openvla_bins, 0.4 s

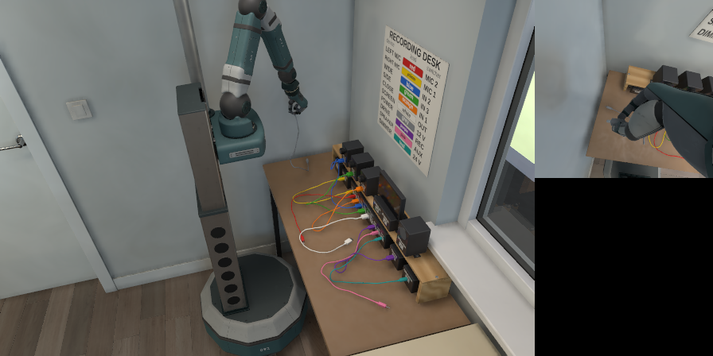R 119 -309 1862, -34 46 82, 91 37 18, 1, tips 17 36 124, 16 59 125, 7 45 63. Base. Camera 1219, -9 -79 -60

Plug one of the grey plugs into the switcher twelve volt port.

128 111 114 122 123 127 0 128 128 128 128 128 128 128 128 128 128 128 128
